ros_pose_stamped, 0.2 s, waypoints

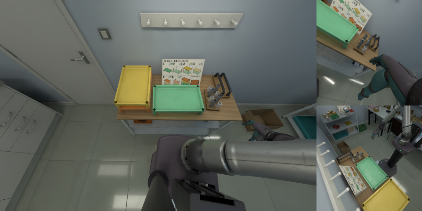R 251 -368 292, 0 0 -100, 100 0 0, 96, tips 15 -12 123, 21 106 124, 4 106 125, -13 107 122, -28 104 102. Base. Camera -2 158 959, 48 7 -87, 14 -99 0
pose: {position: {x: 0.2512, y: -0.3681, z: 0.2922}, orientation: {x: 0.707, y: 0.707, z: 0.003, w: 0.001}}
gripper: {position: 0.0960}
thumb: {thumb_x: 0.0149, thumb_y: -0.0120, thumb_z: 0.1231}
index: {index_x: 0.0211, index_y: 0.1056, index_z: 0.1243}
middle: {middle_x: 0.0039, middle_y: 0.1063, middle_z: 0.1253}
ring: {ring_x: -0.0126, ring_y: 0.1067, ring_z: 0.1216}
little: {little_x: -0.0281, little_y: 0.1043, little_z: 0.1022}
base: {forward: 0.0000, left: 0.0000, turn_left: 0.000}

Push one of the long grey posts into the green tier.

pose: {position: {x: 0.2551, y: -0.3669, z: 0.2918}, orientation: {x: 0.707, y: 0.707, z: 0.001, w: 0.000}}
base: {forward: 0.0358, left: 0.0106, turn_left: 0.047}
